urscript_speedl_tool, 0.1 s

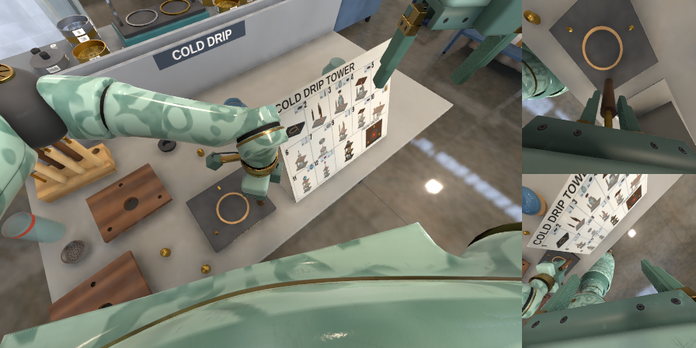R 234 194 262, 0 100 0, 100 0 7, 110. L -2 452 195, 1 100 0, 19 0 98, 31. Base. Camera 1294, 0 89 46, 100 0 0

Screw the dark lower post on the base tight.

speedl(in_tool([0.000, 0.000, 0.000, 0.00, 0.00, 0.00]), a=5) # right
rq_move(0) # right
speedl(in_tool([-0.001, 0.003, -0.007, 0.00, 0.00, -2.23]), a=5) # left
rq_move(183) # left
set_base([0.000, 0.000, 0.00])
